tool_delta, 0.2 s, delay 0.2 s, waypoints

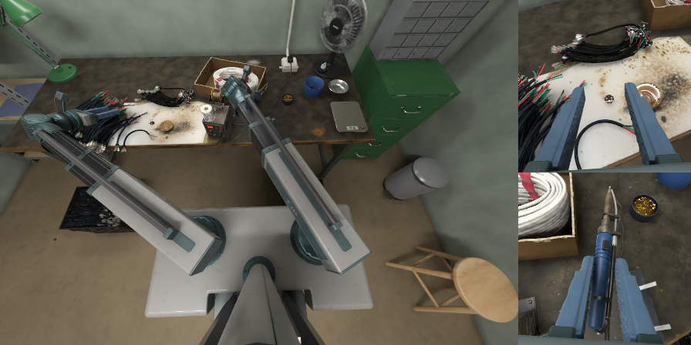R -16 608 672, 33 71 62, 89 -1 -46, 23. L -635 567 547, 23 54 81, 96 0 -27, 44. Camera 779, 0 91 41, 100 0 0

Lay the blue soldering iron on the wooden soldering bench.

R501501491501505500477 L499500500500500500500
